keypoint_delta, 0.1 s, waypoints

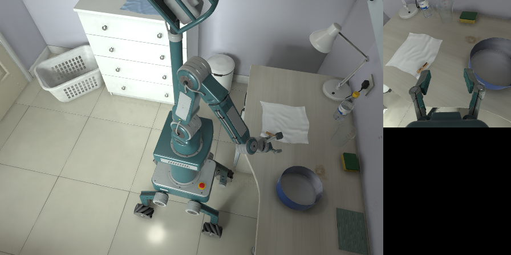R 378 1066 597, 79 53 31, 29 13 -95, 51. Base. Camera 2079, 0 84 54, 100 0 0

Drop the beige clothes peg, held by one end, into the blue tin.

R529515535498517483481525489
